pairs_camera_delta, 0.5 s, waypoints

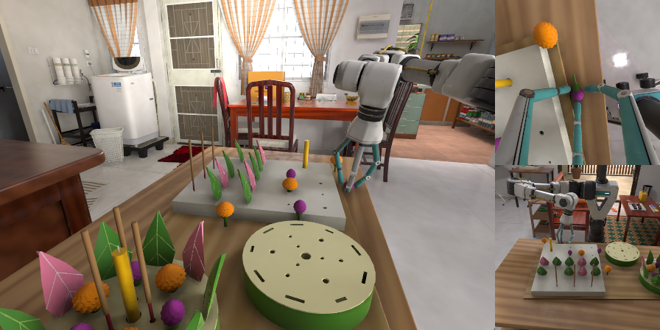R 292 55 722, -4 85 53, 58 45 -68, 34, tips 0 -23 200, 20 12 200, -20 12 200. Camera 1105, 0 -94 -35

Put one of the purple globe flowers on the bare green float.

position x=+0 y=+1 z=+1 rotation rx=+0.0 ry=+0.0 rz=+0.1 grip=-12 thumb thumb_x=+0 thumb_y=+5 thumb_z=+0 index index_x=-5 index_y=-3 index_z=+0 middle middle_x=+5 middle_y=-3 middle_z=+0
